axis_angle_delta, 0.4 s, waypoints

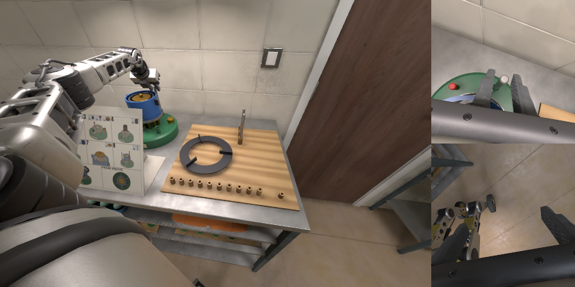R 250 -379 214, 0 0 -100, 0 -100 0, 110. L 554 699 213, 54 34 -77, 54 -84 0, 26. Base. Head 33 41. Camera 111 46 479, 63 41 -66, 54 -84 0

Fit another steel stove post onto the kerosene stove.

left position: 0.6 -2.1 5.3; rotation: -0.07 0.09 -0.99 1.9
base: 0.0 0.0 0.0
